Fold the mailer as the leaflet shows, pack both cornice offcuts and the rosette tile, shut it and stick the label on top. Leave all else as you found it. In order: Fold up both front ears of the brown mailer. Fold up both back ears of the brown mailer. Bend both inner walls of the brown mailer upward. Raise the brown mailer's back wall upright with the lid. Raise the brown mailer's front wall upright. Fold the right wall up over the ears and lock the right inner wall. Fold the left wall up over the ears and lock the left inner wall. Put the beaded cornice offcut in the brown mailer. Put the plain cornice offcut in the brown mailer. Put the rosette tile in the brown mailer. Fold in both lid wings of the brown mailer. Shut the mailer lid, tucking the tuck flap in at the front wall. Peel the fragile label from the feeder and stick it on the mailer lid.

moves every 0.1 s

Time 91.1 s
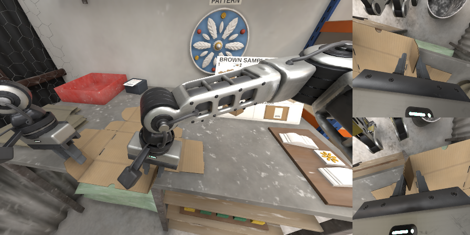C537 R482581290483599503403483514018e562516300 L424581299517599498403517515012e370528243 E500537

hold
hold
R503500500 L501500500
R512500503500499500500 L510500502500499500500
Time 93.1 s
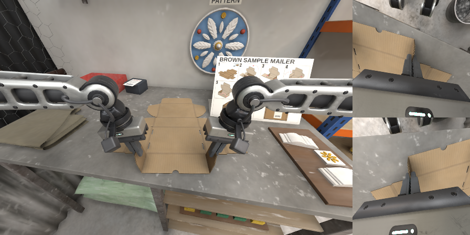C537 R528581305482598501402482501002e605522281 L469581305518598500402518501002e392515280 E500537

hold
hold
hold
R498499500500500500532 L501499500500500499532
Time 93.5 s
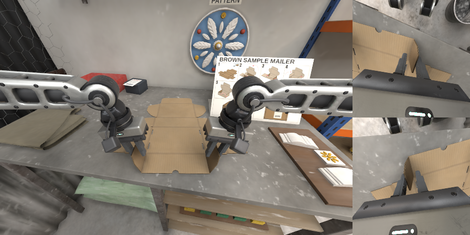C537 R528581305482598501402482501024e606522281 L469581305517599500401517501024e393515280 E500537

R492496501500500506500 L507496501500500494500
R485493502500500512500 L514493502500500488500e494503495
R482492502500500514500 L518492503500500485500
R481492502500500515500 L519492502500500485500
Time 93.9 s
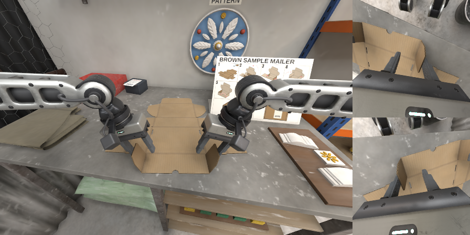C537 R523579305469595501405469501056e607524280 L474579306531595500405531501056e391517279 E500537

R480495501500500516500 L519496501500500484500
R480499501500500517492e507510494 L520499500500501483492
R481505500500500515500 L519505500500500485500
R484511500501500513492 L516511500500500487489
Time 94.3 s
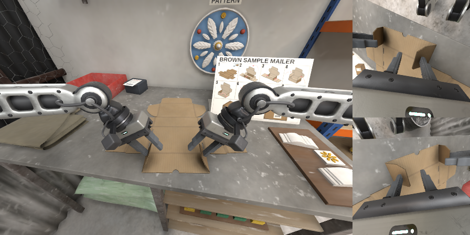C537 R514578306448586501414448501048e609528278 L482578306552586500414552501048e388522277 E500537

R488516500501500510500 L512516500500500490500
R491518500500500508500 L509518500500500492500
R493517500 L507517500
R495515500 L505515500
